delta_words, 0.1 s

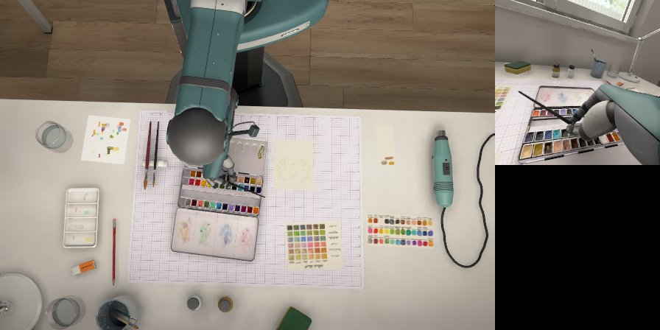R -45 1216 184, 35 86 -37, -63 -8 -78, 0, tips 15 35 125, 16 53 126, 6 44 73. Camera 2021, 0 98 19, 100 0 0

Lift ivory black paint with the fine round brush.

R left 1 near 2 tipaway 0t500503499i499502499m500500501
